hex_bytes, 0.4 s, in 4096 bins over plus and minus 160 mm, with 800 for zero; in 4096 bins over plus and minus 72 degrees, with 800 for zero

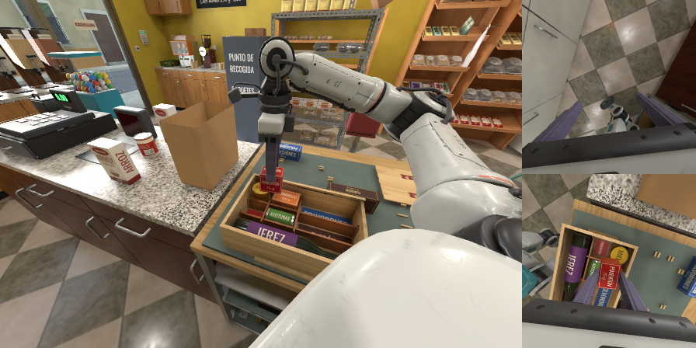R 31 287 381, 1 100 0, 20 -1 98, 46. L -452 379 -273, 0 100 0, -18 0 98, 128. Base. Head -40 38. Camera 472, 0 62 79, 100 0 0

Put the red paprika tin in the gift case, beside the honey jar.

9B96697FB8098088D3B0B800800800800800800000800800800800800
